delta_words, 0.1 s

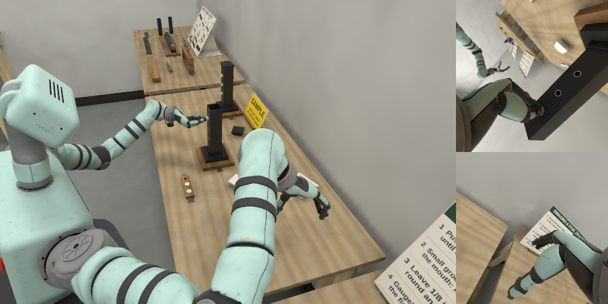R 160 515 447, 1 100 0, 100 -1 -2, 81, tips 13 -10 103, 18 89 104, 3 90 105. L -92 642 1034, 96 1 29, -29 0 96, 0, tips 11 -35 104, 17 -39 104, 4 -40 104. Base. Camera 850, 0 61 79, 100 -1 0

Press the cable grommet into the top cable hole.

R right 1 down 1 away 1 tipaway 0t500500500 L right 10 down 1 away 2 tipaway 0t507465478i497522486m501511493
